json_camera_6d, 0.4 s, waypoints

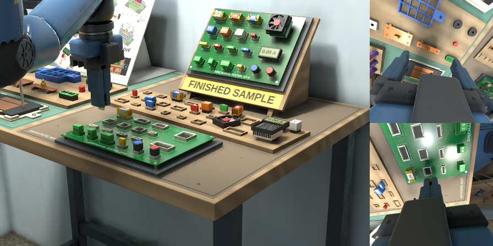R -164 -46 1145, 2 94 34, -65 27 -71, 5. L -333 -200 1382, 7 92 39, 90 11 -43, 94. Base. Camera 1217, -2 -94 -33
{"right": {"position": [-0.164, -0.046, 1.145], "rotation": [0.764, 0.202, -0.613, -0.645, 0.270, -0.715], "gripper": 0.005}, "left": {"position": [-0.333, -0.200, 1.382], "rotation": [0.437, -0.382, 0.815, 0.897, 0.113, -0.428], "gripper": 0.094}, "base": [0.000, 0.000, 0.000]}

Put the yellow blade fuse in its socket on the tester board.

{"right": {"position": [-0.176, -0.022, 1.120], "rotation": [0.769, 0.202, -0.606, -0.639, 0.263, -0.723], "gripper": 0.000}, "left": {"position": [-0.332, -0.200, 1.382], "rotation": [0.437, -0.382, 0.814, 0.897, 0.114, -0.428], "gripper": 0.094}, "base": [0.000, 0.000, 0.000]}
